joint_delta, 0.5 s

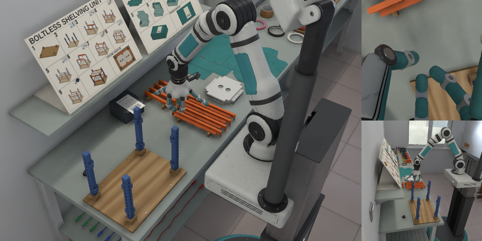R joints 15 27 119 -5 33 -119, 504 -132 177, 2 -5 -100, -31 95 -5, 23, tips 0 -19 146, 110 -36 131, 11 15 146, -11 16 146, -112 -37 130. Torso joints 824. Base. Camera -269 981 1417, 40 -59 -70, -82 -57 1

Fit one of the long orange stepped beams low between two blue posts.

R619634452415403594502t500499500i502499498m501501500r499501500l499500499 B500500500
